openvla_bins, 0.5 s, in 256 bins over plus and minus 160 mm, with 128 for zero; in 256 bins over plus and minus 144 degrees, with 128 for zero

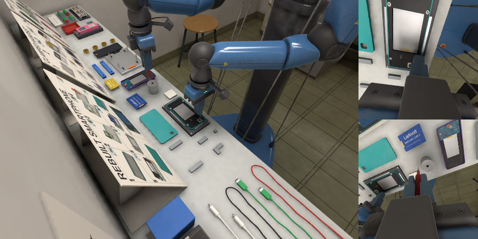R -113 -193 732, 2 63 78, -43 -70 57, 13. L 69 -34 744, 3 63 78, 78 -49 37, 0. Base. Camera 605, -2 -63 -78

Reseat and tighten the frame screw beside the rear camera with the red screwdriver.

128 128 128 128 128 128 0 129 131 131 128 127 128 22 128 128 128
